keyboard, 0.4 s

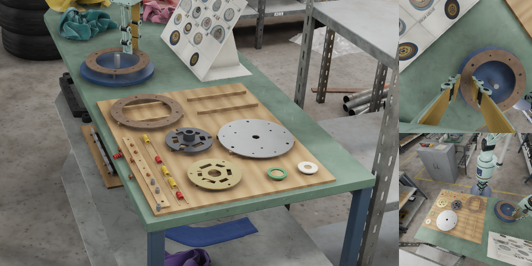R -203 850 2078, 1 100 1, -44 1 -90, 33. Base. Camera 919, 2 50 87, 100 -4 0

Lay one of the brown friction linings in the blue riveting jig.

> f16 s1 k1 e1 j1 x9
